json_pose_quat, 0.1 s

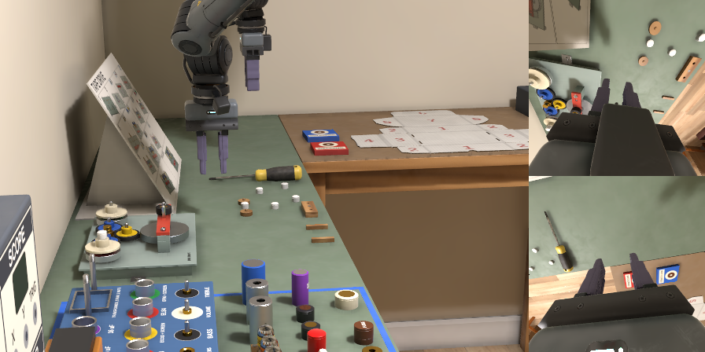R 143 -229 182, 0 0 -100, 1 -100 0, 46. L 248 237 108, 0 0 -100, -100 -1 0, 27. Base. Camera 267 1793 526, -7 -96 -27, -100 8 -2
{"right": {"position": [0.143, -0.229, 0.182], "rotation": [0.001, 1.000, 0.006, -0.002], "gripper": 0.046}, "left": {"position": [0.248, 0.237, 0.108], "rotation": [0.000, 0.712, -0.702, -0.001], "gripper": 0.027}, "base": [0.000, 0.000, 0.000]}

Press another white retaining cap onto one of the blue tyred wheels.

{"left": {"position": [0.215, 0.196, 0.107], "rotation": [0.001, 0.712, -0.702, -0.001]}}
